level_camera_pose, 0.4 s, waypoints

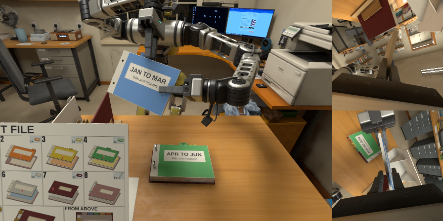R -48 163 562, -6 80 -60, -30 -59 -75, 24. L -6 244 484, -95 12 29, -30 -58 -75, 8. Base. Camera 1327, 0 55 84, 100 -1 0
R488541391494580440470441425024 L499561371405512529470442425008 B500500500

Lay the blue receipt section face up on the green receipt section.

R489530399494580440470441425024 L506570368402511516481425437000
